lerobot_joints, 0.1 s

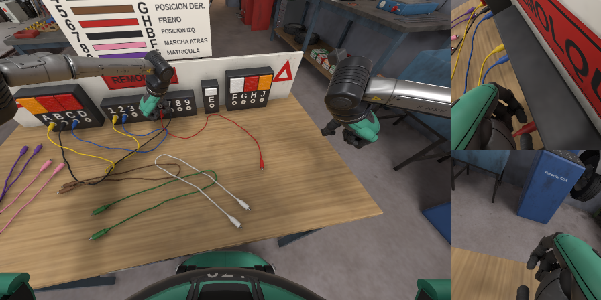R joints 99 65 -96 127 -119 115 -25, 430 -307 128, 26 -2 -97, -7 -100 0, 13, tips 17 27 106, 17 67 107, 6 44 74, -9 40 66, -21 39 59. L joints 105 29 -119 69 -96 82 -31, 621 248 39, 25 -19 -95, 21 -95 24, 7, tips 15 -31 105, 18 -61 108, 6 -45 62, -10 -42 56, -22 -41 51. Torso joints 257. Base. Head 0 46. Camera 128 0 453, 61 0 -79, 0 -100 0
{"right_j1.pos": 99.3, "right_j2.pos": 65.0, "right_j3.pos": -95.6, "right_j4.pos": 126.9, "right_j5.pos": -119.3, "right_j6.pos": 115.2, "right_j7.pos": -24.5, "right_grip.pos": 14, "right_thumb_x.pos": 17.1, "right_thumb_y.pos": 27.3, "right_thumb_z.pos": 106.4, "right_index_x.pos": 17.4, "right_index_y.pos": 67.1, "right_index_z.pos": 107.4, "right_middle_x.pos": 6.4, "right_middle_y.pos": 43.8, "right_middle_z.pos": 74.0, "right_ring_x.pos": -9.5, "right_ring_y.pos": 40.0, "right_ring_z.pos": 65.8, "right_little_x.pos": -21.0, "right_little_y.pos": 38.8, "right_little_z.pos": 59.5, "left_j1.pos": 104.8, "left_j2.pos": 28.7, "left_j3.pos": -118.9, "left_j4.pos": 69.1, "left_j5.pos": -96.3, "left_j6.pos": 82.1, "left_j7.pos": -31.2, "left_grip.pos": 7, "left_thumb_x.pos": 15.5, "left_thumb_y.pos": -31.3, "left_thumb_z.pos": 105.2, "left_index_x.pos": 18.2, "left_index_y.pos": -60.5, "left_index_z.pos": 107.8, "left_middle_x.pos": 6.2, "left_middle_y.pos": -45.1, "left_middle_z.pos": 62.4, "left_ring_x.pos": -9.9, "left_ring_y.pos": -42.3, "left_ring_z.pos": 56.1, "left_little_x.pos": -21.7, "left_little_y.pos": -41.4, "left_little_z.pos": 50.7, "t1.pos": 257.0, "forward.pos": 0.0, "left.pos": 0.0, "turn_left.pos": 0.0, "pan.pos": 0.0, "tilt.pos": 45.8}

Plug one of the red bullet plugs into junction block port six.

{"right_j1.pos": 109.6, "right_j2.pos": 56.1, "right_j3.pos": -107.2, "right_j4.pos": 119.3, "right_j5.pos": -105.3, "right_j6.pos": 116.0, "right_j7.pos": -6.2, "right_grip.pos": 13, "right_thumb_x.pos": 17.0, "right_thumb_y.pos": 27.4, "right_thumb_z.pos": 106.4, "right_index_x.pos": 17.6, "right_index_y.pos": 67.3, "right_index_z.pos": 107.2, "right_middle_x.pos": 6.4, "right_middle_y.pos": 43.9, "right_middle_z.pos": 73.7, "right_ring_x.pos": -9.5, "right_ring_y.pos": 40.0, "right_ring_z.pos": 65.8, "right_little_x.pos": -21.2, "right_little_y.pos": 39.2, "right_little_z.pos": 59.2, "left_j1.pos": 107.3, "left_j2.pos": 31.2, "left_j3.pos": -119.0, "left_j4.pos": 73.6, "left_j5.pos": -96.5, "left_j6.pos": 83.6, "left_j7.pos": -30.4, "left_grip.pos": 8, "left_thumb_x.pos": 15.6, "left_thumb_y.pos": -31.0, "left_thumb_z.pos": 105.3, "left_index_x.pos": 17.2, "left_index_y.pos": -62.8, "left_index_z.pos": 107.2, "left_middle_x.pos": 6.2, "left_middle_y.pos": -44.1, "left_middle_z.pos": 66.4, "left_ring_x.pos": -9.9, "left_ring_y.pos": -40.3, "left_ring_z.pos": 58.1, "left_little_x.pos": -21.2, "left_little_y.pos": -39.4, "left_little_z.pos": 52.7, "t1.pos": 256.0, "forward.pos": 0.0, "left.pos": 0.1, "turn_left.pos": 0.0, "pan.pos": 0.0, "tilt.pos": 45.7}
